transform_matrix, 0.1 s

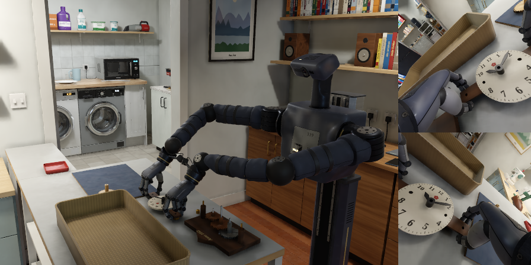R 588 -388 22, 2 0 -100, 100 -3 2, 32, tips 14 21 125, 24 68 126, 6 68 126, -10 43 56, -22 42 51. L 595 -180 22, 3 0 -100, -100 3 -3, 32, tips 16 -22 125, 24 -68 126, 7 -69 126, -10 -43 56, -22 -42 51. Base. Camera 1219 914 666, -54 -81 -25, -83 55 1
right matrix: 0.028 0.999 0.022 0.588 1.000 -0.028 0.002 -0.388 0.003 0.022 -1.000 0.022; gripper: 0.032; thumb: 0.014 0.021 0.125; index: 0.024 0.068 0.126; middle: 0.006 0.068 0.126; ring: -0.010 0.043 0.056; little: -0.022 0.042 0.051
left matrix: -0.027 -0.999 0.026 0.595 -1.000 0.027 0.005 -0.180 -0.005 -0.026 -1.000 0.022; gripper: 0.032; thumb: 0.016 -0.022 0.125; index: 0.024 -0.068 0.126; middle: 0.007 -0.069 0.126; ring: -0.010 -0.043 0.056; little: -0.022 -0.042 0.051
base: 0.000 0.000 0.000

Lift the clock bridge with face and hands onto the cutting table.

right matrix: 0.028 0.999 0.023 0.588 1.000 -0.028 0.003 -0.388 0.004 0.023 -1.000 0.035; gripper: 0.040; thumb: 0.014 0.018 0.125; index: 0.024 0.073 0.126; middle: 0.006 0.073 0.126; ring: -0.010 0.042 0.058; little: -0.021 0.041 0.052
left matrix: -0.027 -0.999 0.027 0.594 -1.000 0.027 0.004 -0.181 -0.005 -0.027 -1.000 0.034; gripper: 0.040; thumb: 0.016 -0.019 0.125; index: 0.024 -0.074 0.126; middle: 0.007 -0.074 0.126; ring: -0.010 -0.042 0.058; little: -0.021 -0.041 0.052
